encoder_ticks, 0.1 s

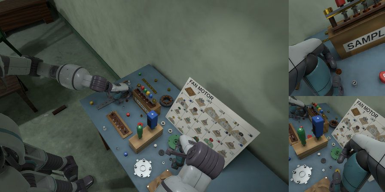R joints 24 53 -4 108 78 -91 -10, 535 -384 228, -30 7 -95, 76 62 -20, 15, tips 24 33 133, 26 83 135, 8 54 93. L joints 29 44 -52 115 9 -68 72, 571 149 12, 6 -13 -99, -99 -15 -4, 12, tips 24 -35 133, 26 -81 135, 9 -54 93. Torso joints 561. Base. Camera 286 -554 999, 32 53 -79, 84 -55 -2
2325,2650,1999,3282,2936,1009,1934,15,24,33,133,26,83,135,8,54,93,2381,2548,1457,3359,2153,1272,2863,12,24,-35,133,26,-81,135,9,-54,93,561,0,0,2048

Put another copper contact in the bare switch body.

2325,2650,1999,3282,2936,1009,1934,15,24,32,133,26,83,135,9,54,93,2383,2543,1457,3349,2151,1277,2861,12,24,-35,133,26,-80,135,9,-54,92,561,0,0,2048
